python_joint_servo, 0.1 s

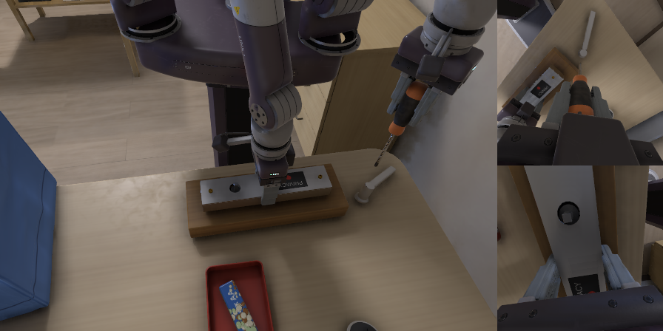R joints -47 34 33 93 0 21 -58, 316 83 72, -1 -1 -100, -97 -26 1, 58. L joints 27 -11 25 125 0 41 113, 277 303 270, 0 0 -100, 65 76 0, 30. Torso joints 852. Base. Camera 694 69 621, -62 -4 -79, -9 100 2
right.servo_j([-0.815, 0.589, 0.579, 1.623, 0.002, 0.358, -1.017])
right.gripper.move(0.058)
left.servo_j([0.479, -0.192, 0.439, 2.187, -0.006, 0.709, 1.966])
left.gripper.move(0.030)
torso.move(0.852)
base.move(0.000, 0.000, 0.000)

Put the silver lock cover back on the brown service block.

right.servo_j([-0.818, 0.596, 0.574, 1.613, 0.000, 0.365, -1.012])
right.gripper.move(0.047)
left.servo_j([0.480, -0.192, 0.439, 2.187, -0.005, 0.710, 1.965])
left.gripper.move(0.021)
